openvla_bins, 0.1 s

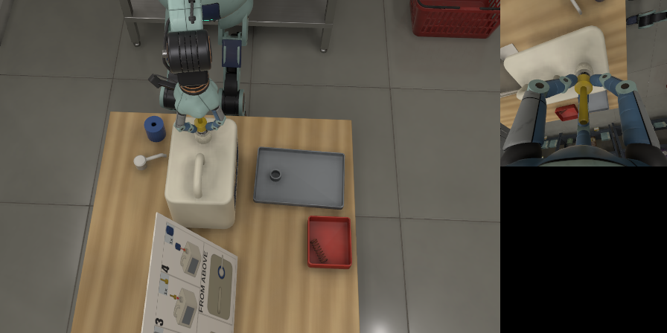R -108 -96 1263, 0 44 90, 77 -58 28, 23, tips 0 -19 146, 16 10 146, -17 10 146. Camera 1310, -1 -45 -89

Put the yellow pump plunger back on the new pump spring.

128 128 128 128 128 128 15 128 128 128 128 128 128 128 128 128
